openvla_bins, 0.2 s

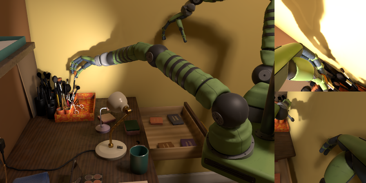R 210 -296 1454, -1 93 37, -78 -24 58, 118, tips 15 -28 141, 23 110 144, 6 110 144. L -357 -103 1495, -69 70 17, 68 71 -18, 16, tips 14 -26 146, 23 -57 144, 6 -58 143. Camera 765, 1 -93 -38

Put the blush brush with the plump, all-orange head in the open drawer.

128 128 128 128 128 128 255 128 128 128 128 128 128 128 128 128 128 127 128 128 128 128 3 128 128 128 128 128 128 128 128 128
